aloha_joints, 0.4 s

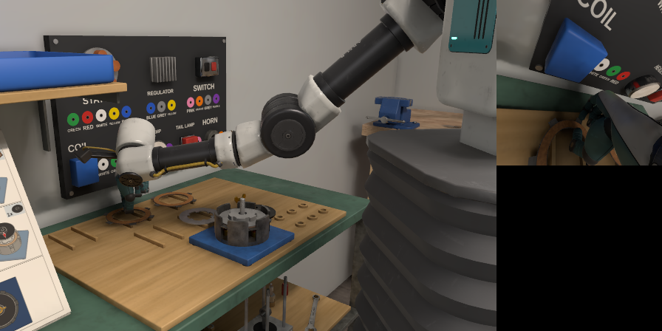R joints 38 15 40 -27 -65 76, 556 -490 15, 1 -4 -100, 25 -97 4, 7, tips 17 31 106, 18 61 108, 6 43 69, -9 40 61, -21 39 55. Torso joints 437. Base. Camera 397 515 405, -12 -95 -27, -99 12 1
[0.662, 0.265, 0.702, -0.465, -1.137, 1.331, 0.07, 0.017, 0.031, 0.106, 0.018, 0.061, 0.108, 0.006, 0.043, 0.069, -0.009, 0.040, 0.061, -0.021, 0.039, 0.055, 0.437, 0.000, 0.000, 0.000]

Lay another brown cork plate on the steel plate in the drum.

[0.660, 0.266, 0.714, -0.462, -1.147, 1.325, 0.05, 0.018, 0.032, 0.105, 0.018, 0.058, 0.106, 0.006, 0.044, 0.068, -0.010, 0.041, 0.060, -0.020, 0.038, 0.057, 0.437, 0.000, 0.000, 0.000]
